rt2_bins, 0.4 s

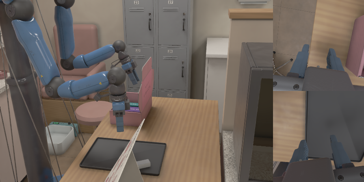R 511 -291 103, 0 1 -100, 28 -96 -1, 48. L 455 252 103, 41 -1 -91, -2 -100 0, 40. Base. Camera 857 -1396 730, -22 90 -38, 97 22 -3

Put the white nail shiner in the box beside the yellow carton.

0 171 68 120 128 129 149 124 128 128 128 128 128 128 147 128 128 128
